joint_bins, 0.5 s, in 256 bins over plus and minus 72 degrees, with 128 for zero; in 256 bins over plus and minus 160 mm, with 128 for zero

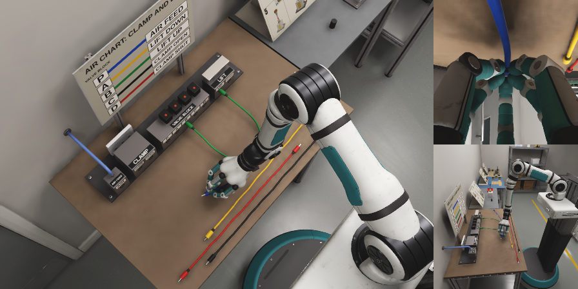R joints 14 65 112 -87 -45 -31, 515 71 898, 26 67 -70, -34 74 58, 7, tips 0 -14 145, 15 -2 146, 6 8 144, -6 9 144, -8 -4 144. Torso joints 892. Base. Camera 240 367 2264, 25 -28 -93, -75 -66 0

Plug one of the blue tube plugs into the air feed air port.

110 124 136 178 131 122 0 128 128 128 129 128 129 129 129 129 127 128 128 128 128 128 128 128 128 128
